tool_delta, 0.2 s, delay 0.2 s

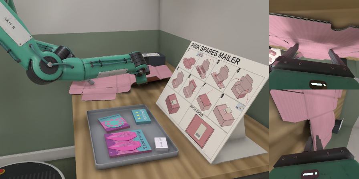R 36 383 1134, 14 60 78, -20 -76 62, 13. L -225 418 1244, 76 65 0, -1 0 100, 110. Base. Camera 436, 0 36 93, 100 0 0

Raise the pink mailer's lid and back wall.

R524546467499503454504 L511501507500503500500 B500500500
